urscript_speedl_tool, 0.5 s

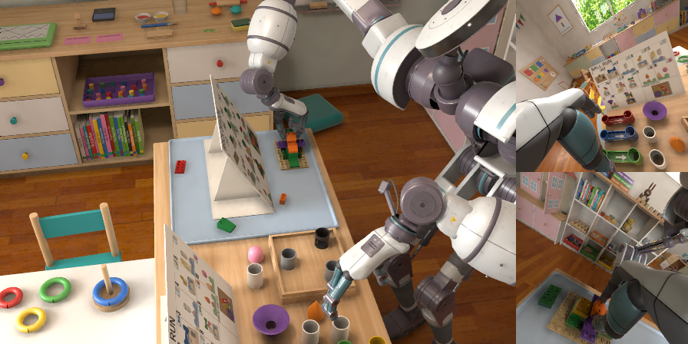R 95 1157 1634, 1 100 0, 100 -1 9, 14, tips 21 32 153, 23 77 155, 9 55 79. L 190 982 807, 0 100 0, 86 0 52, 119, tips 22 14 152, 30 -130 154, 6 -130 154. Camera 1255, -1 63 78, 100 2 0

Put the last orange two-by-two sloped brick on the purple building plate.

speedl(in_tool([0.001, 0.000, 0.007, 0.00, 0.00, 0.00]), a=5) # right
rq_move(255) # right
set_thumb([0.004, 0.000, -0.001]) # right
set_index([0.000, 0.000, 0.000]) # right
set_middle([0.000, 0.000, 0.000]) # right
speedl(in_tool([0.000, 0.000, 0.000, 0.00, 0.00, 0.00]), a=5) # left
rq_move(0) # left
set_thumb([0.000, 0.000, 0.000]) # left
set_index([0.000, 0.000, 0.000]) # left
set_middle([0.000, 0.000, 0.000]) # left
